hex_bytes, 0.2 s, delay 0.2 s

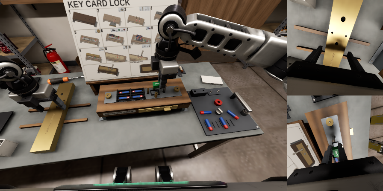R 70 319 304, 1 100 0, 12 0 -99, 19. L -387 411 246, 0 100 0, 99 0 13, 80. Base. Head -1 53. Camera 468, 0 80 60, 100 0 0

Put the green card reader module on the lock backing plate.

7F97FC7FE800800800FFF80080080080080080045C800800800800800
